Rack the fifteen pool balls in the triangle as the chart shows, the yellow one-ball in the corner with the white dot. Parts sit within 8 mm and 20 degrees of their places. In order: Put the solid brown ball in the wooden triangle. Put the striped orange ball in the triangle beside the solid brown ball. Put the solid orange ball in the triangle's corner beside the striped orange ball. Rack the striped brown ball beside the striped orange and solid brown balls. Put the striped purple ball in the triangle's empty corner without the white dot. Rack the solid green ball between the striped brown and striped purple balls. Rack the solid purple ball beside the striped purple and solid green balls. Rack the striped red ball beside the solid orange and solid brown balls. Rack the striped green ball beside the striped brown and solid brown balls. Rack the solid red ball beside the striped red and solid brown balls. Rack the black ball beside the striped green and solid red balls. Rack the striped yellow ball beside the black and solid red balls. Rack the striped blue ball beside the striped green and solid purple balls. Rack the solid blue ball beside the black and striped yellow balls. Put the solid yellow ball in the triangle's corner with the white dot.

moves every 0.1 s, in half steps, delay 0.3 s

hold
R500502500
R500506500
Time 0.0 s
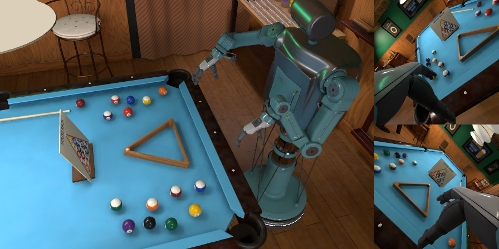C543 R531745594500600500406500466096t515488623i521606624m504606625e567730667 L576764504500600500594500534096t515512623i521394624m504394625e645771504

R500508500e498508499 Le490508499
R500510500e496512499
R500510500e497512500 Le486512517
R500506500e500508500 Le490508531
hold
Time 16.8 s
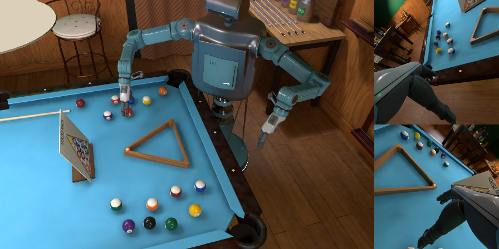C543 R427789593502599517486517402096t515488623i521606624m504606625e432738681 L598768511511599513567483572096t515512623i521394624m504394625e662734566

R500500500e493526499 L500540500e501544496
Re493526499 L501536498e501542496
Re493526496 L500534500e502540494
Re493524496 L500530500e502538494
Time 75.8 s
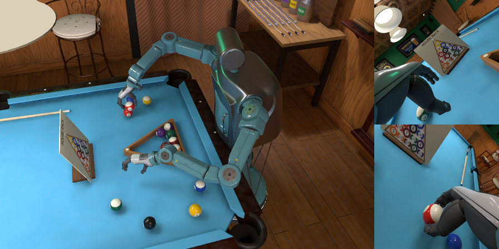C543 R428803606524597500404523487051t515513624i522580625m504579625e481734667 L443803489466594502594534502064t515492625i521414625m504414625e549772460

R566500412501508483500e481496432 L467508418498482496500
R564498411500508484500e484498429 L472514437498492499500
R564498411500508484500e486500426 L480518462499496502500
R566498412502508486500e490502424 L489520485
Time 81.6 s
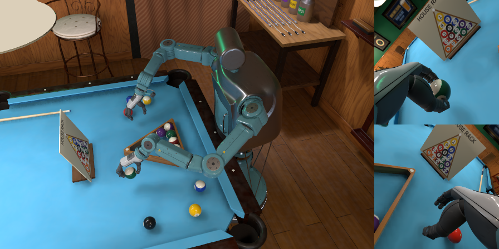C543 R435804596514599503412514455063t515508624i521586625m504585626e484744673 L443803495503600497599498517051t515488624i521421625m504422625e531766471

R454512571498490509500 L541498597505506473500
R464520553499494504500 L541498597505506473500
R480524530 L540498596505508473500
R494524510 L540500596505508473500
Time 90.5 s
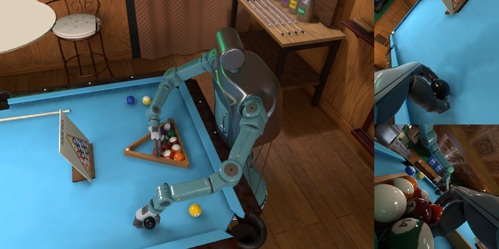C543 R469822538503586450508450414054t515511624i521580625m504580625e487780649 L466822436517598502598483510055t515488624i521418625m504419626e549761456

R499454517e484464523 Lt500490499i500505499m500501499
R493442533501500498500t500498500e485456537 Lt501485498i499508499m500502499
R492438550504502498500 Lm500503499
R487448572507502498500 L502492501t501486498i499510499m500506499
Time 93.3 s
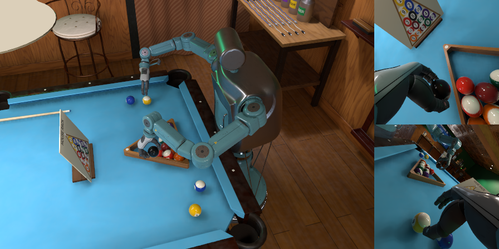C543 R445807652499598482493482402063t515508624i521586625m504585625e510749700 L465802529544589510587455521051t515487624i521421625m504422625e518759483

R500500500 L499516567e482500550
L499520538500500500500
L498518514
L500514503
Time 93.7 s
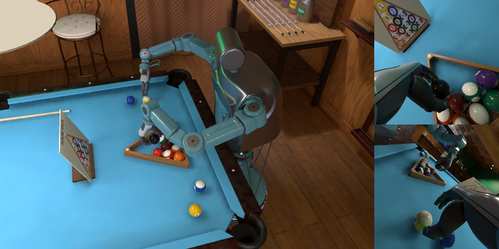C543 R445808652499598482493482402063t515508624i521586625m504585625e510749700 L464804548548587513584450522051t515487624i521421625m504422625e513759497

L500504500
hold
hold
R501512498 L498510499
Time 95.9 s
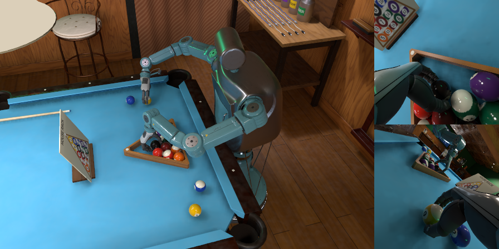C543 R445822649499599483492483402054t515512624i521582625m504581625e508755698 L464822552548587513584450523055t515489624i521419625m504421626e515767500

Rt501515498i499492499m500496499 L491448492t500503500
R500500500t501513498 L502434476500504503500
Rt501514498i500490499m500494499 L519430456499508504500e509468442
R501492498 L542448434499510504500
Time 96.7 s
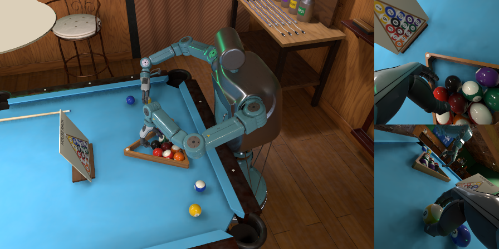C543 R445821649499599483492483402051t515514624i521580625m504580625e508754698 L468804540545589510587454518063t515492625i522414625m504415626e519760484

R504428454494498501500e499474504 L576498415499514507500
R508446425492498501500 L576498415499514507500
R509470406489498501500 L576498415501514506500e604478425
R512488395489498501500 L575498417501514506500
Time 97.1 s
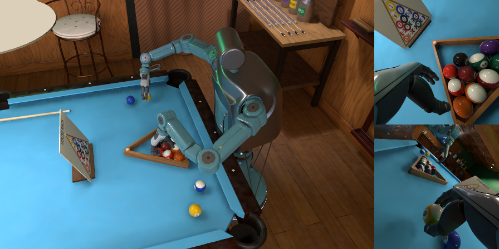C543 R445809645499598482493482402051t515514624i521580625m504580625e509750699 L484803522540592505591460509063t515492625i522414625m504415626e536761464

R510492391489498501500 L575498417499514507500
R513496391489498501500 L575498417499512507500
R512498392487496500500 L572500420498512506500
R512498392487496500500 L563508430499508504500
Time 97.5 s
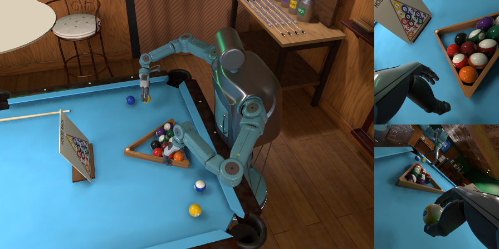C543 R447803625498597475494475403051t515514624i521580625m504580625e505752696 L500802504535594501594465500063t515492625i522414625m504415626e560756450

R510498391489498501500e462518458 L552516447
R510496391489498501500e460516454 L534520469500502500500
R510496391489498501500e461520449 L517520489
R512498392489498501500e464522444 L505512497
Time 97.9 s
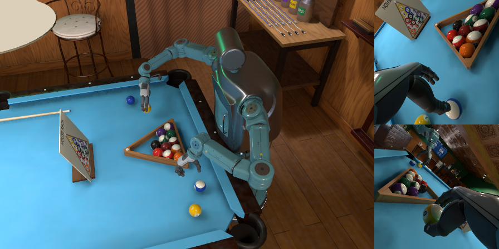C543 R449803601499594466497466406051t515514624i521580625m504580625e497757688 L514803488530595498595470493063t515492625i522414625m504415626e584747445

R512498392489498501500e465520439 L501504498
R510496394487498500500t500514498m501495499e466520435
R509498393487498500500e467522431
R509498393489498501500e471518426
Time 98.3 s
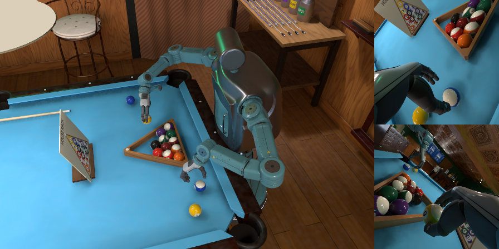C543 R452802578499591459498459409051t515514624i521580625m504580625e489761676 L517806485530595498595469492063t515492625i522414625m504415626e587746445

R511500397490498502500e475516424
R511506412
R507514433497500500500
R504518461
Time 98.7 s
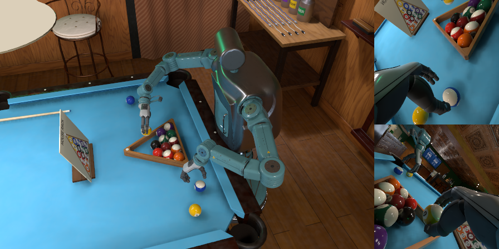C543 R454802555500588452500452412051t515514624i522580625m504580625e482765660 L517806485531595498595469492063t515492625i522414625m504415626e587746445

R502520486
R501514498499500502500
hold
hold
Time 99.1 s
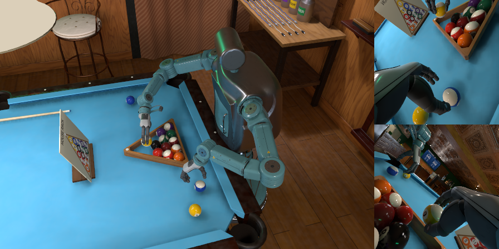C543 R455805542500587450500450413051t515514624i522580625m504580625e481768652 L517807485531595498595469492063t515492625i522414625m504415626e587746445

hold
R499510502 L503512500
R499524502 L508526499
R499542502 L515544497
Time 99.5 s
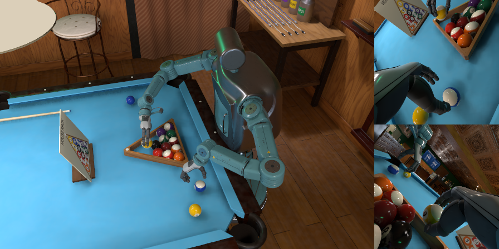C543 R455806542500586450501450414051t515514624i522580625m504580625e482769652 L517807485531595498595469492063t515492625i522414625m504415626e587746445

R497552500 L520554498
R500552500 L517550498
R500542500 L513540500
R500528500e506510492 L508528499
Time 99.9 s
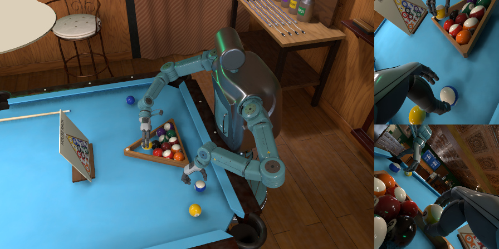C543 R455813543500586450501450414051t515514624i522580625m504580625e484774650 L520813485531595498595469492063t515492625i522414625m504414626e589747445

R500516500e501502496 L506518499
R500506500 L503508500
hold
hold
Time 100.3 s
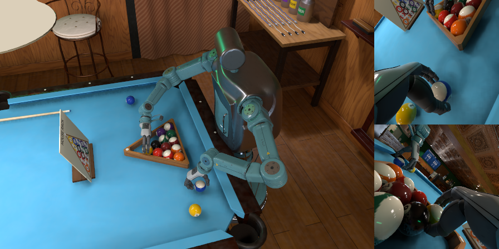C543 R455821542500586450501450414051t515514624i522580625m504580625e486778648 L522821485531595498595469493063t515492625i522414625m504414626e589748445

hold
R499500502t501507500i500496500m500498500 Lt500495500i500505500m501505500
Rt499500500i500499500m500499500 L501502498
Rt500499500i500501500m500501500 Lt500495500i500505500m500505500
R500498500t500499500i500502500m500502500 Lt500496500i500505500m500505500
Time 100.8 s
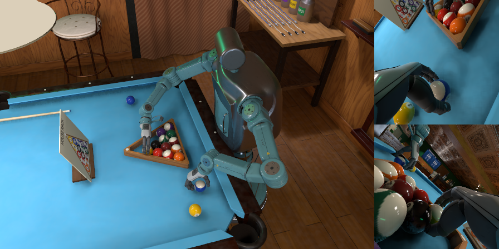C543 R455821542500586450501450414052t515513624i522580625m504580625e486778648 L522822485531595498595469492062t515492625i522415625m504415626e589748445

R500490503t500499500i500503500m500503500 Lt500501500i499500500m500505500
R501482506501500498500t500498500i500503500m500503500 Lt500500499i499500500m500501500
R501464511t500496500i500504500m500504500 Lt500494500i500503500
R500450518 Lt501488499i500507499m500502499
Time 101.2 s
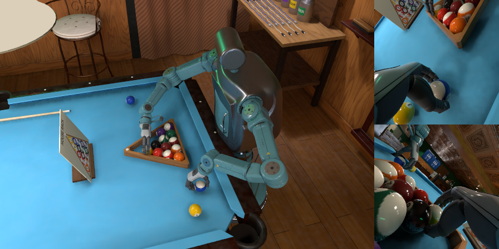C543 R455821543500586450501450414056t515511624i522582625m504582625e486778649 L523822485531595498595469493054t515489625i521420625m504421626e590748445

R492438538503504500500t500498500i499502500 Lt501485499i500509499m500504499
R485436558507506498500 Lt501487499
R476450582513508497500e497440566 L500492500t501486499i500510499m500506499
R470472595517512496500e506448568 L500482500
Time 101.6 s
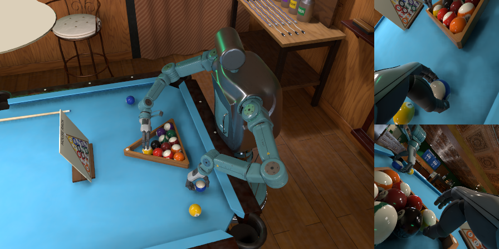C543 R454811547500587451499451413063t515508624i522586625m504585625e483771655 L523822485531595498595469492052t515487624i521420625m504421625e590748445

R465488601517514496500e514460564 L499464502
R464496603517512496500e519468558 L496450505498498499500
R462498604517512496500e522472552 L486436517500494497500
R462500604517512496500e523474548 L473430532501490496500
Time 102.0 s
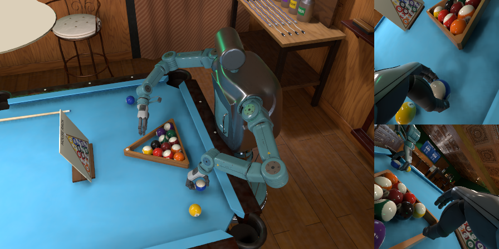C543 R448804567498592460491460409063t515508624i521586625m504585625e485760669 L523818485531595498595469493051t515487625i522421625m504422625e590747445

R461500603517514496500e521476544 L455444554502486494500
R461500603517514496500e522478539 L441466571502482491500
R461500603517514496500e521480534 L433484580503478490500e367550525
R462498604515512497500e520480529 L432492584502478491500e367540537
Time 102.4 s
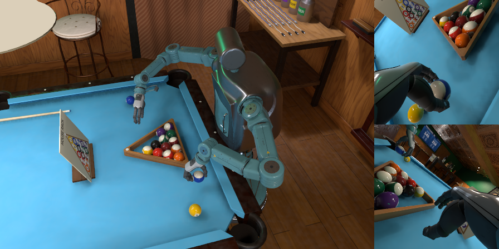C543 R440804589497596472481472406063t515508624i521586625m504585625e489755679 L517805492533594500594467499051t515487625i522421625m504422625e582749445

R464500603518512497500 L435498584502478491500
R464500603518512497500 L434500583502478491500
R461498603517514496500 L434500583502478491500
R462500604517514496500 L432498584502478491500
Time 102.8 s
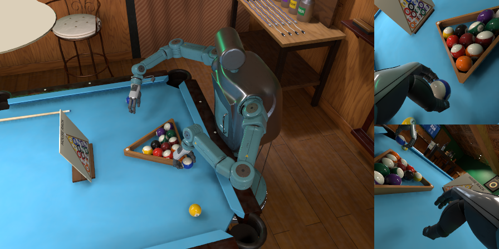C543 R432804612498599484471484406063t515508624i521586625m504585625e493751686 L504803509539592508591460513051t515487625i522421625m504422625e554759453

R462502601515512497500 L432498584502478491500
R465504598514510499500e500488503 L434498583504478493500
R469512584510508498500 L435498584504478493500
R477520564506504499500 L436498582504478493500
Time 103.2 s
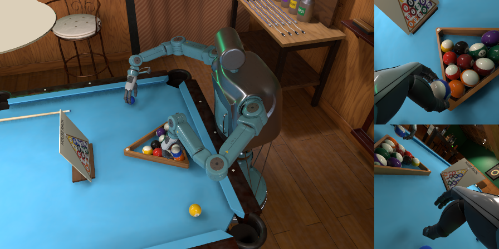C543 R424804634500600495462496408063t515508624i521586625m504585625e495749688 L489803527544588516584453527051t515487625i522421625m504422625e532763468

R488526537 L434500583502478491500e441488589
R496524515 L434500583502478491500e444470589
R499514502 L436500580502480494500e452464588
L439502576504482495500e463472591
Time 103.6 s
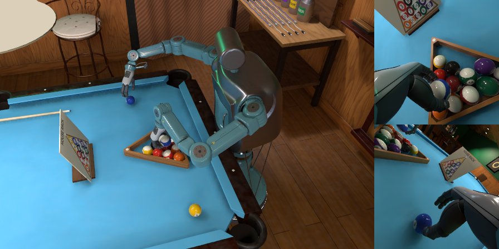C543 R419808649501600500459500409063t515508624i521586625m504585625e495749687 L476803545547585525575447539051t515487625i522421625m504422625e518762487

L449508564503488497500e473484585
L460516550e483486567
L477520528e490488536
L489518509e498494512
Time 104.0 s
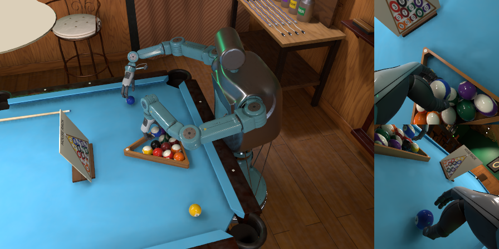C543 R419809649500600500459500409063t515508624i521586625m504585625e494750687 L463803562548582532567442547051t515487625i522421625m504422625e509756507

L497512500
hold
R500500500
hold
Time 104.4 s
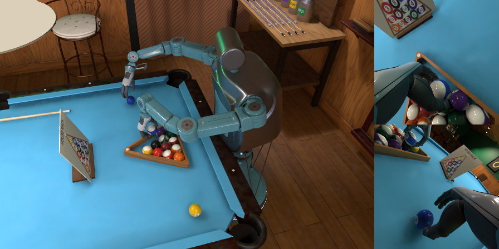C543 R419809649500600500459500409063t515508624i521586625m504585625e494750687 L460807565547582533567443547051t515487625i522421625m504422625e508755512

R500500500 L500500500
R500510500 L501510498
R498520499 L503522500e501502496
R500534497 L503538500e500502497
R500542497 L500546500e503510500
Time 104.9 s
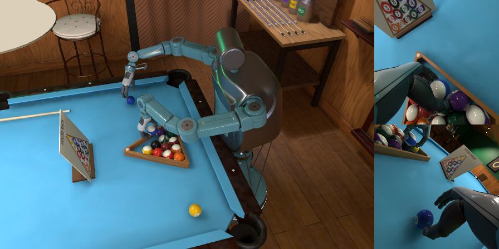C543 R419810649500600500459500409063t515508624i521586625m504585625e494750687 L460808565547582533567443547051t515487625i522421625m504422625e508756511

R500542500 L498546499e505516504
R500532500 L500536500
R500522500 L500524500
R500512500 L500514500
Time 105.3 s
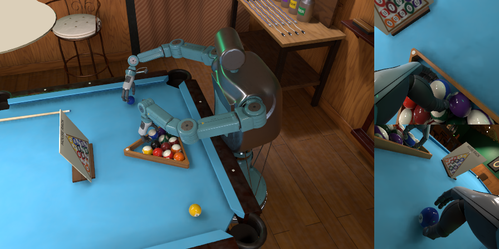C543 R419818649500600500459500409063t515508624i521586625m504585625e493754685 L460817565547582533567443547051t515487625i522421625m504422625e509758512

R500506500 L500506500
Lt501486498i498509499m501505499
hold
hold
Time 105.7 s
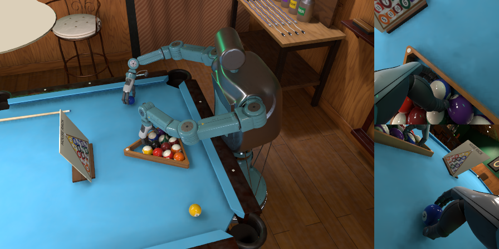C543 R419821648500600500459500409063t515508624i521586625m504585625e493755684 L460821565547582533567443547051t515487625i522421625m504422625e509759512

R500502500t501505500i500495500m500495500 Lt500493500i500505500m500503500
R500504500 Lt499500500i501500500m499500500
Rt500505500i500495500m500495500 Lt500501500i501499500m500499500
Rt500504500i500495500m500495500 Lt500502500i500499500m500498500
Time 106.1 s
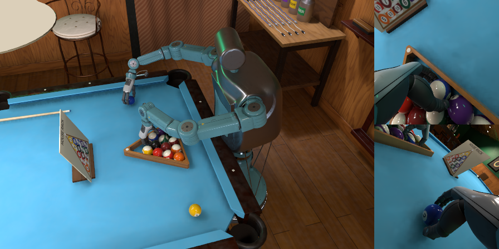C543 R419821649500600500459500409062t515508624i521585625m504585625e493755684 L460821565547582533567443547052t515487624i521420625m504421626e509759512

Rt500499500i500499500m500495500 L497492497t500502500i500498500m500498500
Rt500502500i500499500m500499500 L494484495t500503500i500497500m500497500
Rt500508500i500496500 L489468491t500504500i500495500m500495500
Rt501515498i500493499m500498499 L484454484t500503500i500497500
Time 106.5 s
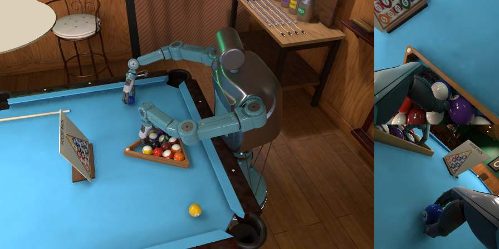C543 R419822648500600500459500409054t515511624i521580625m504579625e493755684 L460820565547582533567443547056t515489625i521418625m504419626e509759512

Ri500492499 L489442467500502503500
Rt501514498i500490499m500494499 L497438451499506507500
R500492500 L516450428497512510500
R500480500 L535468415495516512500
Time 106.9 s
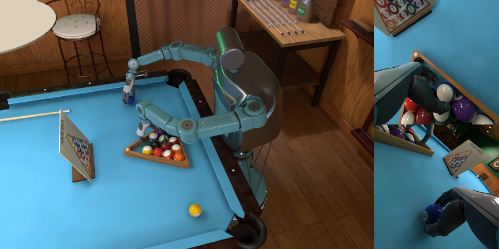C543 R419822649500600500459500409052t515514624i521580625m504580625e493755684 L458811561546582533568443547063t515493625i521414625m504415626e508755510

R500460497 L549484408496518515500e542492387
R502442491 L553494409496518515500e554494389
R509430474504502498500 L556498408496518515500e560498397
R518430450509504495500 L557502410496518515500e571500403
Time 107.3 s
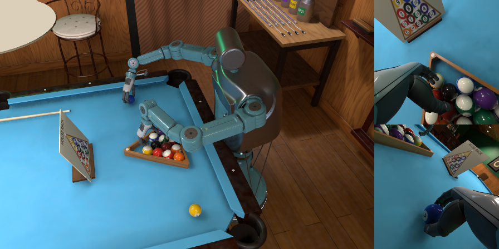C543 R419818648500600500459500409051t515513624i521580625m504579625e493754685 L463804544541587526577452541064t515493625i521414625m504415626e514752489

R526446422515506492500 L556500408496518515500e579496409
R531470401516506490500 L556500408496518515500
R534490390517506489500 L556500408496518515500
R534494390519506490500e460484451 L556500408496518515500
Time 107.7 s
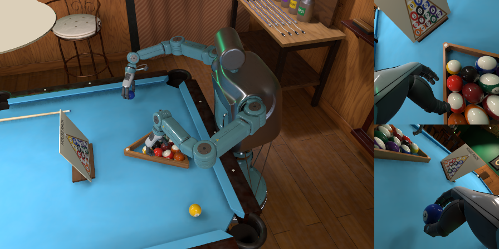C543 R422804639504600506457507410051t515513624i521580625m504579625e493747686 L475804524533593518587463532064t515493625i521414625m504415626e529751467

R534496390519506490500e456482440 L556500408496518515500
R536496389517506489500e455484429 L557500407496518515500
R536498389517508489500 L557500407496518515500
R536496389519508490500 L557498407496518515500
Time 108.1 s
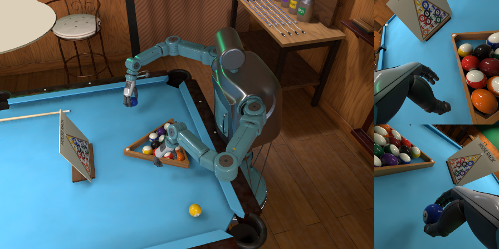C543 R430803616511597520454523414051t515513624i521580625m504579625e485744676 L486804504524596511594474520064t515493625i521414625m504415626e551750452

R534498390519506490500 L556500408496516515500
R534498390517506489500 L556500408496516515500
R534498390517506489500e478488383 L557500407496518515500
R534498390518506491500e489488376 L557500407496518515500
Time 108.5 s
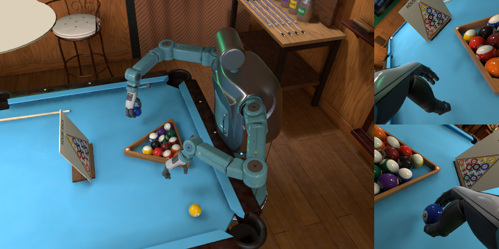C543 R438802593521592532452538421051t515513624i521580625m504579625e477742657 L498804484514599505599486508064t515493625i521414625m504415626e577746445

R533498392518506491500e500494372 L556502408496514515500
R533502398515506492500e510502373 L552506413495512512500
R529510412509504495500e516508396 L543516427498508506500
R525516430504502498500e517510420 L532522443499504504500
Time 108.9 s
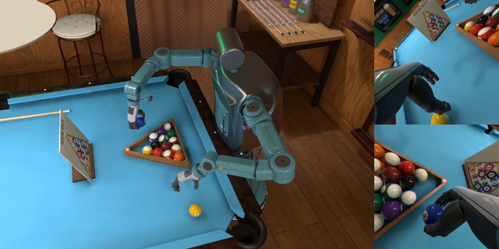C543 R445802570529585543452552429051t515513624i521580625m504579625e474740631 L509804465503600501600497497064t515493625i521414625m504415626e601739447

R513520459 L517524470
R504520483 L506522490
R500512497
L500504500
